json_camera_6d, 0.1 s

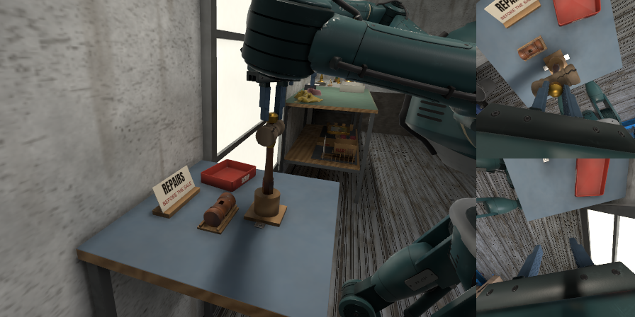R 196 -237 887, -1 94 35, -93 -14 33, 54. L 75 -99 645, -3 94 35, 87 -15 47, 26. Base. Camera 390, 2 -94 -35
{"right": {"position": [0.196, -0.237, 0.887], "rotation": [-0.355, 0.323, -0.877, -0.935, -0.137, 0.328], "gripper": 0.054}, "left": {"position": [0.075, -0.099, 0.645], "rotation": [-0.490, -0.321, 0.811, 0.871, -0.151, 0.467], "gripper": 0.026}, "base": [0.000, 0.000, 0.000]}

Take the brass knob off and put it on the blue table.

{"right": {"position": [0.196, -0.237, 0.887], "rotation": [-0.355, 0.323, -0.877, -0.935, -0.136, 0.328], "gripper": 0.054}, "left": {"position": [0.075, -0.099, 0.645], "rotation": [-0.741, -0.256, 0.621, 0.671, -0.243, 0.700], "gripper": 0.015}, "base": [0.000, 0.000, 0.000]}
